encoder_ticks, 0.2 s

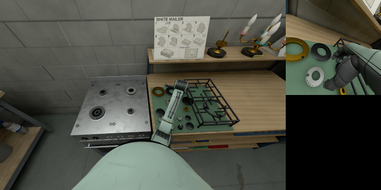R joints 28 28 97 -5 -87 7, 658 -299 967, 0 0 -100, 81 -58 0, 82, tips 20 5 149, 31 107 150, 8 107 150, -13 48 79. Torso joints 665. Base. Head -1 50. Camera 107 -2 1641, 64 -1 -77, -2 -100 0
2362,2361,3146,1995,1057,2124,82,20,5,149,31,107,150,8,107,150,-13,48,79,665,0,0,2048,2036,2618

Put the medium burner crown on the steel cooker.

2317,2342,3141,1906,1058,2248,80,20,8,149,31,105,150,8,105,149,-14,48,79,665,0,0,2048,2036,2618
